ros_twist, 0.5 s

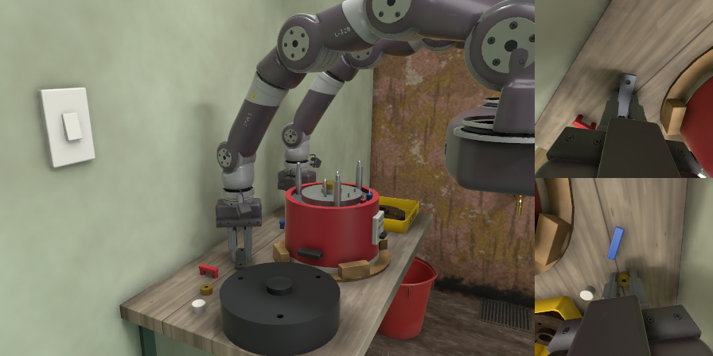R 545 -155 15, -1 0 -100, 100 0 -1, 21. L 541 129 14, 0 0 -100, -85 -52 0, 21. Base. Camera 59 804 402, 50 -83 -25, -86 -51 -3

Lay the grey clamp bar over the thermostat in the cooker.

right_twist: {linear: {x: 0.000, y: 0.000, z: 0.000}, angular: {x: 0.00, y: 0.00, z: 0.00}}
right_gripper: {position: 0.000}
left_twist: {linear: {x: -0.019, y: -0.013, z: 0.187}, angular: {x: -0.01, y: -0.02, z: -0.11}}
left_gripper: {position: 0.000}
cmd_vel: {linear: {x: 0.000, y: 0.000}, angular: {z: 0.000}}
